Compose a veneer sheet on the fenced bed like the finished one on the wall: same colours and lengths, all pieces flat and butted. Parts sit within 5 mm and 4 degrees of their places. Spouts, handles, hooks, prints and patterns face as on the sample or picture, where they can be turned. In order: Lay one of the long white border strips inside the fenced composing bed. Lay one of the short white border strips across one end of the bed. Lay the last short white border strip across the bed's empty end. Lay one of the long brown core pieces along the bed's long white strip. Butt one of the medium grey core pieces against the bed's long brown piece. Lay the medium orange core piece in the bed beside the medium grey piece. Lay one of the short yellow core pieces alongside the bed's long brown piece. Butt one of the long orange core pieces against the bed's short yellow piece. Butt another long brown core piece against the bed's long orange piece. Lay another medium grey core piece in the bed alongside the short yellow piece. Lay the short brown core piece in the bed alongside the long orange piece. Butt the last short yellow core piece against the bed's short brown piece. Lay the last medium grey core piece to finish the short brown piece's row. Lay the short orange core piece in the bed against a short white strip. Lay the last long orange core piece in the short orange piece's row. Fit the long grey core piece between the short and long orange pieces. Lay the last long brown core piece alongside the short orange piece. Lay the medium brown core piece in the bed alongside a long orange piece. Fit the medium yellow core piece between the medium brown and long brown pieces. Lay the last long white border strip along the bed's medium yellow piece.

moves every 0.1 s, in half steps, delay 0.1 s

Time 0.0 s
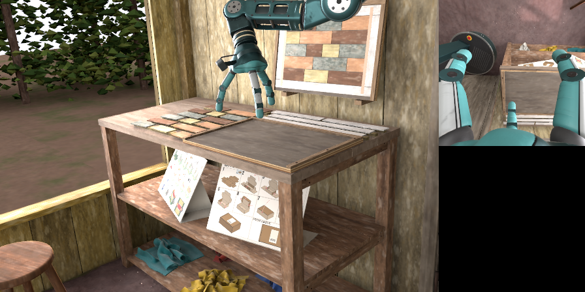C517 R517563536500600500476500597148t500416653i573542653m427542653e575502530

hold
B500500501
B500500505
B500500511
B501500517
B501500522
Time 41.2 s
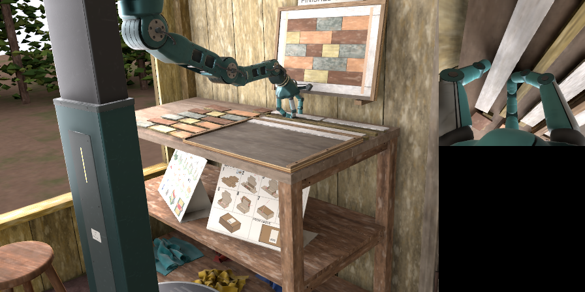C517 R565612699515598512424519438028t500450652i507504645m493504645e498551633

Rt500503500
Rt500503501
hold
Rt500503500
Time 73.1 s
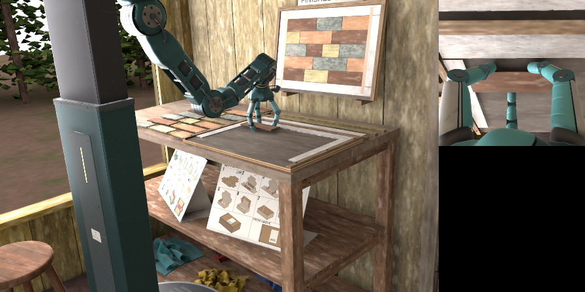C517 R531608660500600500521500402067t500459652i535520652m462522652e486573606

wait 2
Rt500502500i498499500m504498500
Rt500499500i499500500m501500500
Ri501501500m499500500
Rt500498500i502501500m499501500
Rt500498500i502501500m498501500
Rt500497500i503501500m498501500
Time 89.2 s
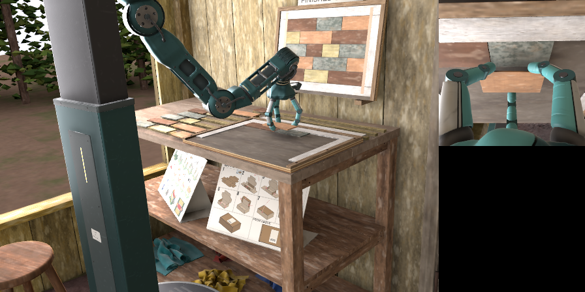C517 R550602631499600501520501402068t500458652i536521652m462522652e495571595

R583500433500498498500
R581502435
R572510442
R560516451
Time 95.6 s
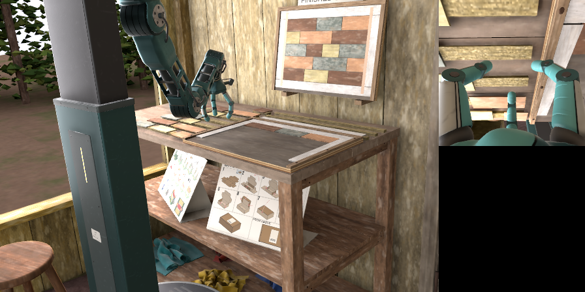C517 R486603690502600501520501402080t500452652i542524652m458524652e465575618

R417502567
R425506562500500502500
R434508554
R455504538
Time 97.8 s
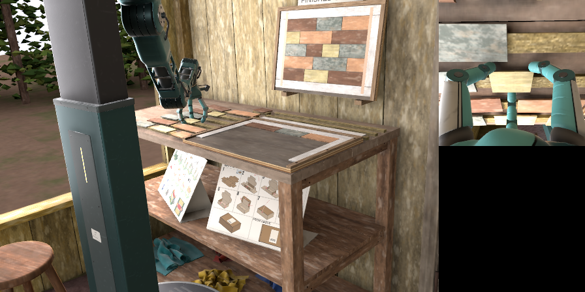C517 R461611710500600500520500402069t500458652i537521653m462522653e455569630

R500482500t500505500
R509470491
R524462478
R543466458
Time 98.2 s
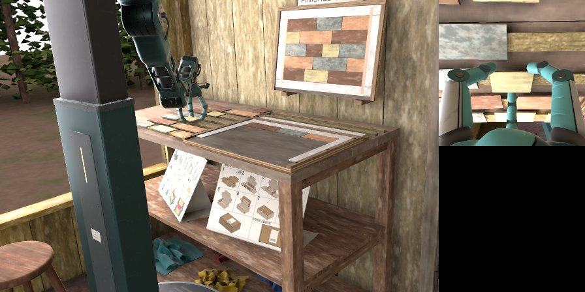C517 R462607710500600500520500402067t500460652i534520652m462522653e455569630

R561476439502500500500
R572488428
R578496423500498498500
R580498421500498496500
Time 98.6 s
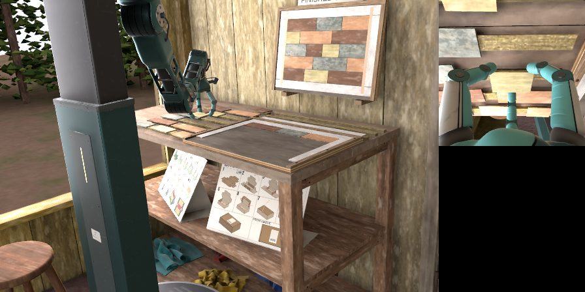C517 R473602698500600502520502402066t500460652i534520652m462522653e460573623

R578498423502500496500
R578498423
R578498423500500498500
R578498423500498498500
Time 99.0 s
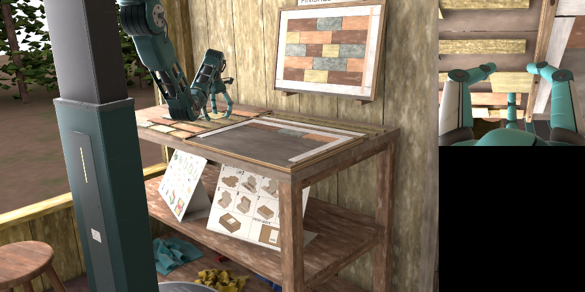C517 R490601682503600503521503402066t500460652i534520652m462522653e466578613

R576500424502498498500
R573504430502500498500
R565514437
R550520452
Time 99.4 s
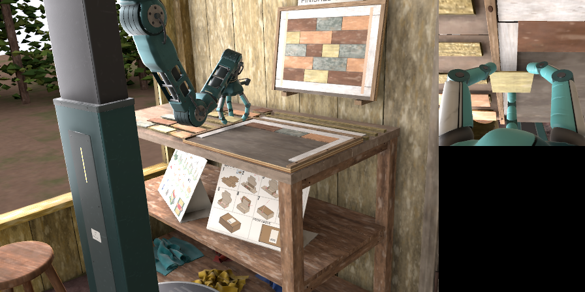C517 R507601666504600505521504402066t500460652i534520652m462522653e471580604

R532524469
R517522485
R507516493
R502510498
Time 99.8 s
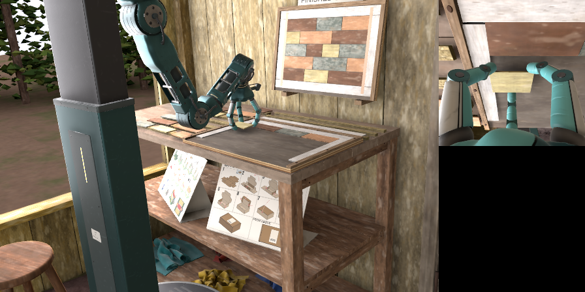C517 R515606659504600505521504402066t500460652i534520652m462522653e473580600

hold
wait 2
Rt500502499i498499499m506496499
Rt500499500i501501500m503498500
Rt500495500i505503500m500500499
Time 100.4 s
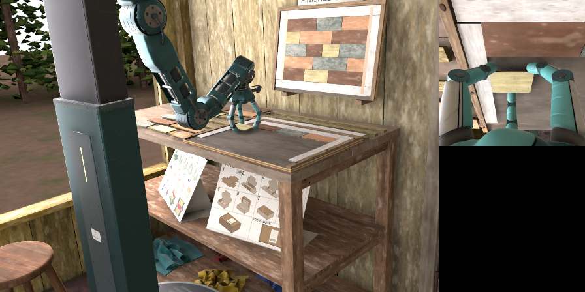C517 R515607658504600504521503402066t500460652i534520652m462522653e473581600

Rt500495500i506503500m499501499
Rt500495500i505503501m499501500
hold
Rt500499500i501501500
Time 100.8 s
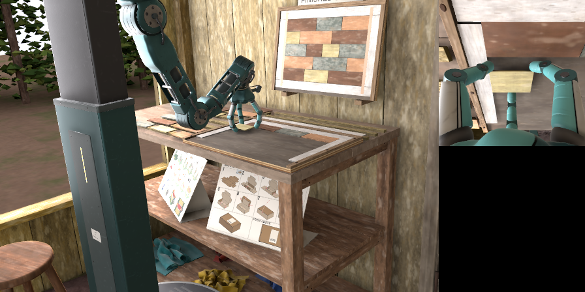C517 R515607658504600504521503402075t500455652i539523652m461523652e473581600

hold
R502498500502500498500
R506498502504500494500
R510498505505500494500
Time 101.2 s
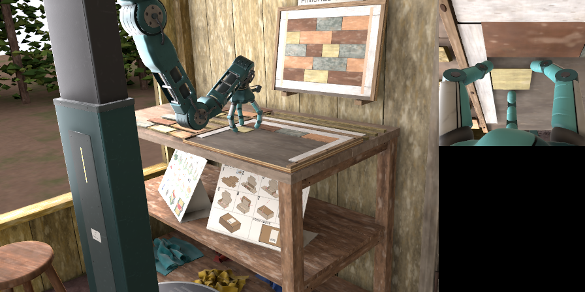C517 R515607658505600505521504402077t500454652i540523652m460523653e472581599

R513500513
R518500519
R518502519
R513502515
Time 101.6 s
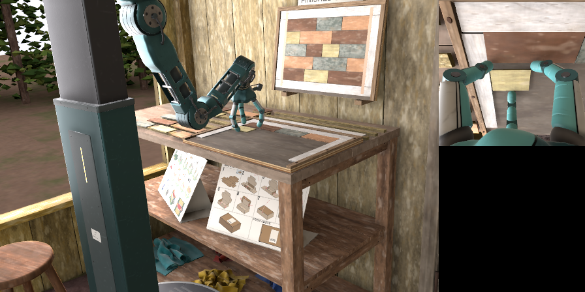C517 R518607661507599507521505402077t500454652i540523652m460523653e473580600

hold
Rm501499500
hold
hold
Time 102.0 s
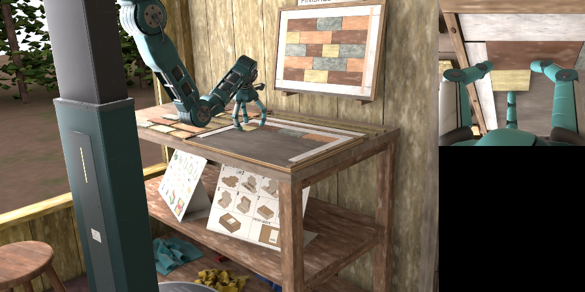C517 R519607663507600507521505402077t500454652i540523652m459523652e475579602

R492492501t500498500i502501500m499500500
R478482504
R451476512
R426478522498500502500m499501500
R408488530496500504500
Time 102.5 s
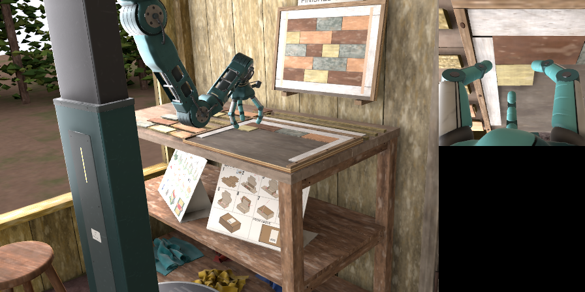C517 R514604664507599507521506402079t500452652i542524652m459524652e473580602

R400498534494502504500
R396502535495502506500
R396502535495500506500
R396502535496500506500
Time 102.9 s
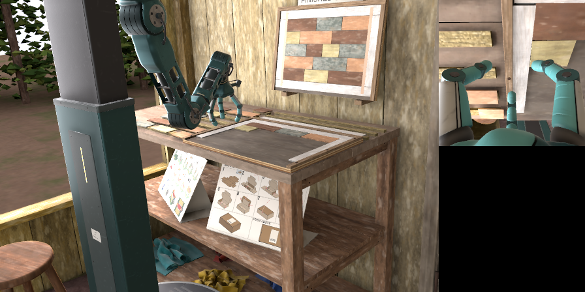C517 R491602671504600503520502402080t500452652i542524652m458524652e463581605

R396504535496502506500
R406508532496502504500
R420510527498500504500
R443506519
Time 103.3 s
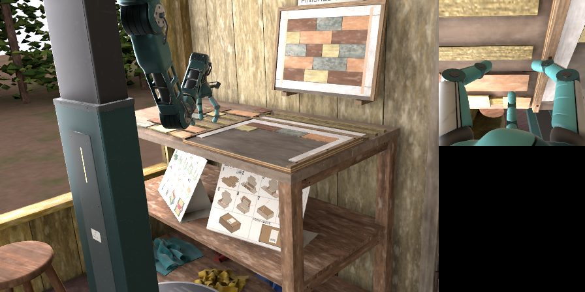C517 R472603677501600500520500402080t500452652i542524652m458524652e457582607

R465502509
R484500503500500500500
R494500502
hold
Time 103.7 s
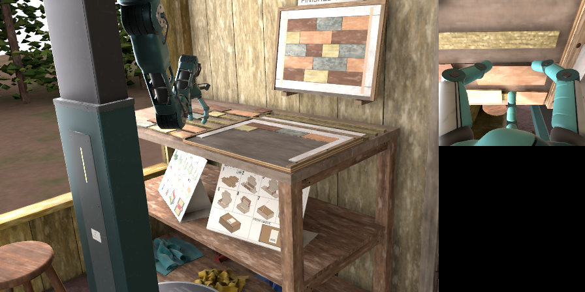C517 R463604679500600500520500402080t500452652i542524652m458524652e454582608

hold
hold
hold
R502514500
R502528500500498500500
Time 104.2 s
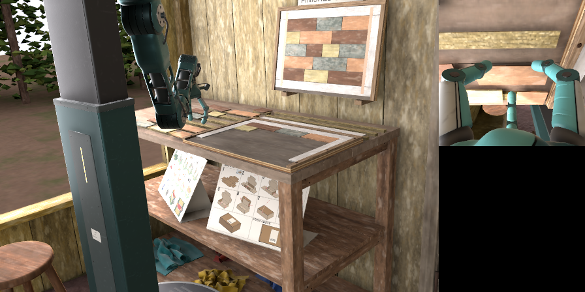C517 R463604680500600500520500402080t500452652i542524652m458524652e454582608

R500532498
R500524500
R500514500
hold
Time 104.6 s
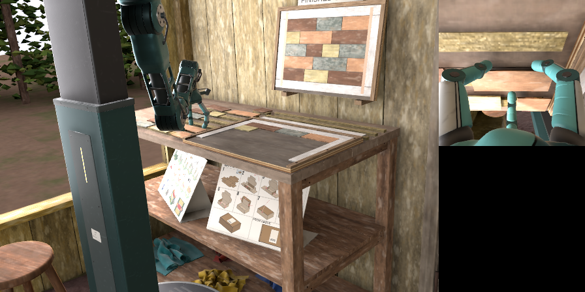C517 R463610680500600500521500402080t500452652i542524652m458524652e454583605

hold
hold
Rt500506500i495497500m505497500
Rt500511500i490494500m510494500
Rt500503500i496498500m504498500
